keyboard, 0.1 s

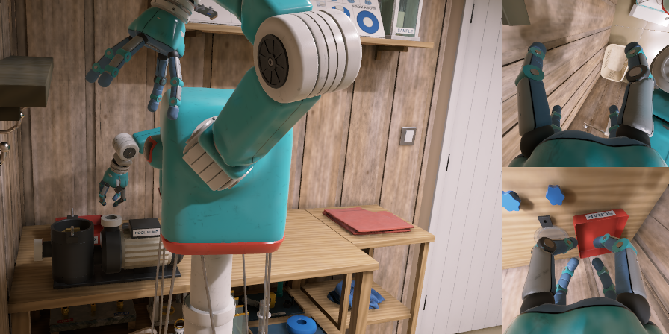R -443 528 1585, -30 92 23, -84 -38 39, 35, tips 0 -24 123, 24 0 123, 0 24 123, -24 0 123. L -171 76 727, -37 91 -22, 26 32 91, 126, tips 0 73 123, 73 0 123, 0 -73 123, -73 0 123. Base. Camera 709, 2 23 97, 100 -6 0

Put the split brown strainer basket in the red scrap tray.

R> a5 r12 s21 k2
